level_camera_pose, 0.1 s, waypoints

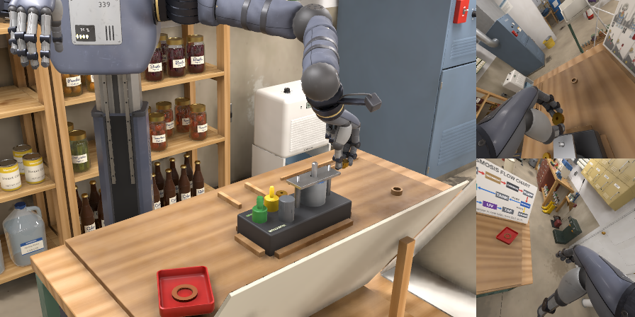R -340 221 990, 0 100 0, 4 0 -100, 96, tips 15 -12 123, 21 106 124, 4 106 125, -13 107 122, -28 104 102. L 228 474 1084, 0 100 0, -58 0 -81, 17, tips 14 -28 124, 25 -59 126, 6 -61 125, -10 -41 57, -21 -40 52. Base. Camera 1445, 0 40 92, 100 0 0
R415555497500600500504500400096t500500500i500500500m500500500r500500500l500500500 L557619521500600500442500419017t500500500i500500500m500500500r500500500l500500500 B500500500

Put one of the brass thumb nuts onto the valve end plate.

R415555498 L551608516500600501476501403003t503482495i497508497m500507497r499499499l500499499
